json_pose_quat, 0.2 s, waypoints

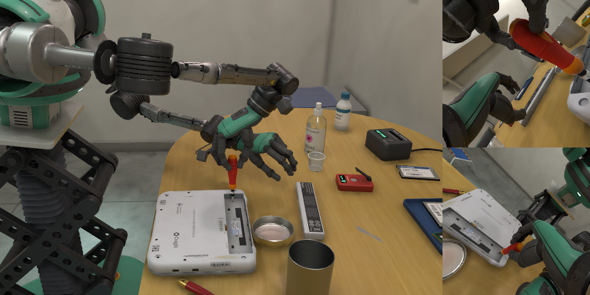R 489 -164 124, -2 0 -100, -99 -12 2, 14, tips 16 32 124, 24 58 125, 7 63 125, -10 43 56, -22 42 51. L 618 -116 70, 68 -27 -69, -45 59 -67, 44, tips 15 -17 124, 23 -76 125, 6 -76 125, -10 -40 66, -22 -39 59. Camera 439 -1012 574, 2 90 -43, 100 -3 0
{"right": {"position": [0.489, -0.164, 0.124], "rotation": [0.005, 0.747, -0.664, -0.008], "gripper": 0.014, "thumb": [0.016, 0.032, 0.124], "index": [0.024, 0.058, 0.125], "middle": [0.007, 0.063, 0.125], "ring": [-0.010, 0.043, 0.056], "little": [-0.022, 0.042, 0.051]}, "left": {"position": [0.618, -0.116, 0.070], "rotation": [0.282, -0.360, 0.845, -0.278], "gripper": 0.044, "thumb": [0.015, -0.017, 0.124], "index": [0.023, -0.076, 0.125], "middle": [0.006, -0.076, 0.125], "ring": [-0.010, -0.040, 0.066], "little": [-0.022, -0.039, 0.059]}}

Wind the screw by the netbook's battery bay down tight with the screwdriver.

{"right": {"position": [0.488, -0.166, 0.120], "rotation": [0.005, 0.530, -0.848, -0.003], "gripper": 0.000, "thumb": [0.016, 0.057, 0.114], "index": [0.023, 0.055, 0.124], "middle": [0.005, 0.044, 0.115], "ring": [-0.010, 0.043, 0.055], "little": [-0.021, 0.041, 0.051]}, "left": {"position": [0.617, -0.116, 0.070], "rotation": [0.281, -0.356, 0.848, -0.273], "little": [-0.021, -0.039, 0.060]}}
